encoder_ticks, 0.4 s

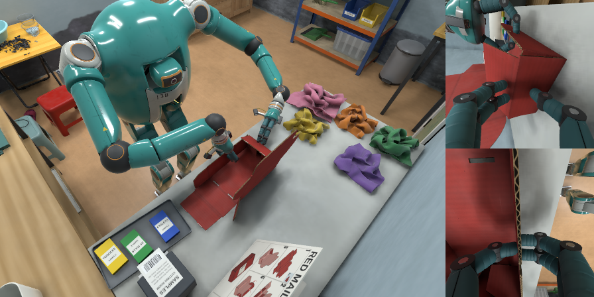R joints 74 35 -65 98 71 -76 -105, 439 14 817, 2 27 -96, -100 0 -2, 0, tips 0 -10 127, 12 5 129, -12 5 129. L joints 34 55 -33 92 -55 41 102, 505 144 846, 31 -89 -34, -12 31 -94, 33, tips 0 24 145, 12 -27 147, -12 -23 146. Torso joints 463. Base. Camera 823 -435 1633, -41 45 -79, 72 69 2
2891,2444,1303,3164,2857,1187,852,0,0,-10,127,12,5,129,-12,5,129,2436,2668,1669,3091,1427,2515,3210,33,0,24,145,12,-27,147,-12,-23,146,463,0,0,2048

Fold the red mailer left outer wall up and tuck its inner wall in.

2892,2443,1303,3162,2856,1188,851,0,0,7,116,12,-9,121,-12,-10,120,2437,2669,1670,3091,1427,2515,3210,32,0,25,146,12,-25,148,-12,-24,147,463,0,0,2048
